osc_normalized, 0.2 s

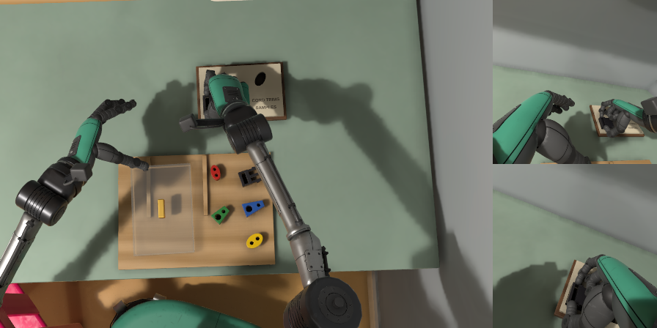R 623 135 20, -10 33 -94, 95 32 1, 18, tips 17 24 107, 18 68 107, 6 45 63, -10 43 56, -22 42 51. L 502 224 125, 40 -66 -64, -85 -53 1, 96, tips 15 12 123, 21 -106 124, 4 -106 125, -13 -107 122, -28 -104 102. Base. Camera 281 -55 1352, 19 6 -98, 30 -95 0

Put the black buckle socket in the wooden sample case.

[-0.005, 0.000, 0.012, 0.000, 0.000, 0.000, 0.95, 0.000, 0.000, 0.000, 0.000, 0.000, 0.000, 0.000, 0.000, 0.000, 0.000, 0.000, 0.000, 0.000, 0.000, 0.000, 0.000, 0.000, 0.000, 0.000, 0.000, 0.000, -1.00, 0.000, 0.000, 0.000, 0.000, 0.000, 0.000, 0.000, 0.000, 0.000, 0.000, 0.000, 0.000, 0.000, 0.000, 0.000, 0.000, 0.000, 0.000]
